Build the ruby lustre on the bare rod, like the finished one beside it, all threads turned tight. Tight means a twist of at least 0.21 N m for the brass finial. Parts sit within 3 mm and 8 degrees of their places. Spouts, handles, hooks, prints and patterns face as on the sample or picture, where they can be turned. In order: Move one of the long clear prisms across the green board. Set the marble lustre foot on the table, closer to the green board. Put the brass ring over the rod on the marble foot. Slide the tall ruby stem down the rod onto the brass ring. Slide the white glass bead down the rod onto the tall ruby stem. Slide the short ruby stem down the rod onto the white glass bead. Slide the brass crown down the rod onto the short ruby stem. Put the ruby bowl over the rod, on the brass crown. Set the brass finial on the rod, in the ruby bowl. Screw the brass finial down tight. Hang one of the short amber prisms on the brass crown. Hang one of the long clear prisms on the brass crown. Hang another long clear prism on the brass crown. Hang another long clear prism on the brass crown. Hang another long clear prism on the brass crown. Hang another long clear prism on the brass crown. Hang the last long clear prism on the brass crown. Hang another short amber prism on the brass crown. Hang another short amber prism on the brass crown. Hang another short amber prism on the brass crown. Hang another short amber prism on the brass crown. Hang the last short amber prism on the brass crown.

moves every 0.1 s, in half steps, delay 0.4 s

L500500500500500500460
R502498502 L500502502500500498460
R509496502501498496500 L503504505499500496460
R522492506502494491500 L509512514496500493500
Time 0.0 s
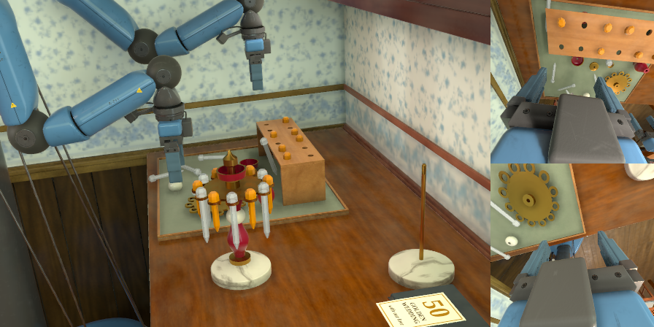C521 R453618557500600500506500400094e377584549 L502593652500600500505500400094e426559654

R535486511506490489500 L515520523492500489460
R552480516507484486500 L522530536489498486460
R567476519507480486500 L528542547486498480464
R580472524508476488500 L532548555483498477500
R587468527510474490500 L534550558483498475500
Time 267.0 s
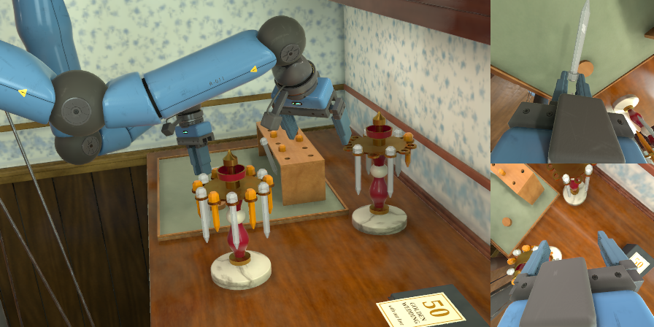C521 R529583500528584547586500450094e436547456 L465633594514598485571479433020e404590543

L567446468473484485500
L565448468469484490500
L565450468468486494500
L561452471467488497500
L558454472467488500500
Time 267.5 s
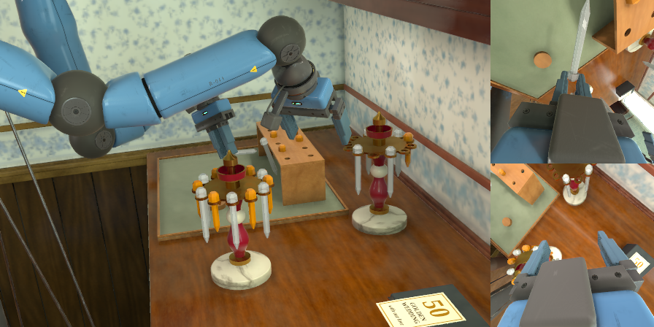C521 R529583500528584547586500450094e436547456 L483619585532588466577455456020e410589549

L556456472468488504500
L552458475467488509500
L548460476468488513500
L545462479470488514500
L543464479473488516500
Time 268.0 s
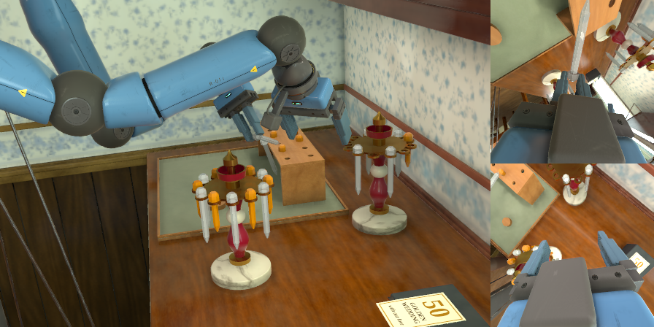C521 R529583500528584547586500450094e436547456 L501606576539574446581444482020e419587557

L541466479473488520500
L541466479473488520500
L543466479473486518500
L545464481473484518500
L551462479474482513500
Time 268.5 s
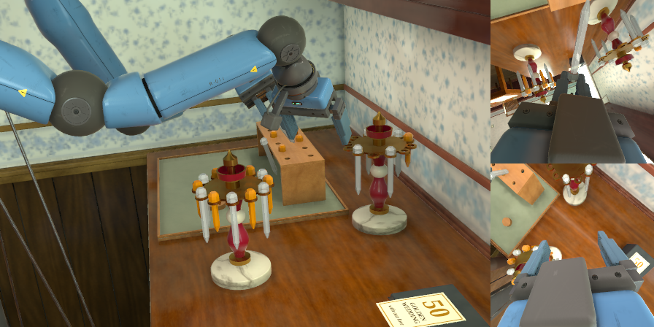C521 R529583500528584547586500450094e436547456 L514595570537561430589454507020e430582563

L555460479473482509500
L558458476473480506500
L560458476472478504500
L559460480472476504500
L557464480472476504500
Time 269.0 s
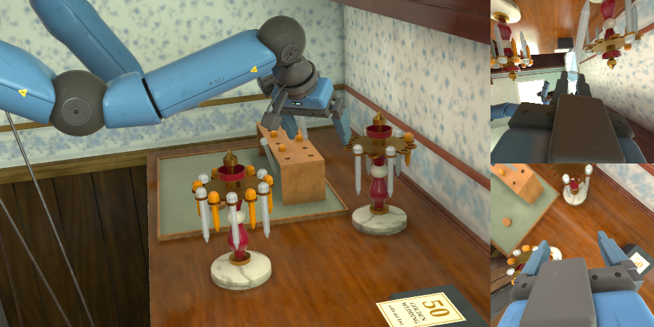C521 R529583500528584547586500450094e436547456 L527585564539548421592474530020e439577566

L552472483472478504500
L546478487474480503500
L537490490480484502500
L527504492486488501500
L515512495490492500500
